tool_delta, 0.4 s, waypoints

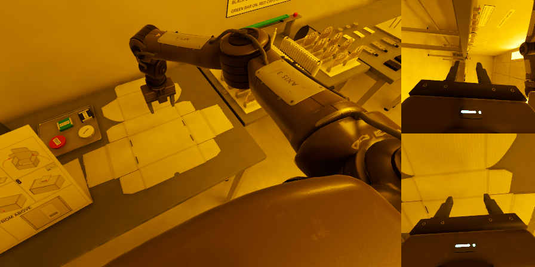R -150 589 516, -3 100 8, 90 0 44, 74. L -101 666 60, 56 0 83, 0 -100 0, 39. Base. Camera 668, 0 83 55, 100 0 0

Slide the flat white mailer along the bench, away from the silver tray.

R496500553 L500500500 B500500500
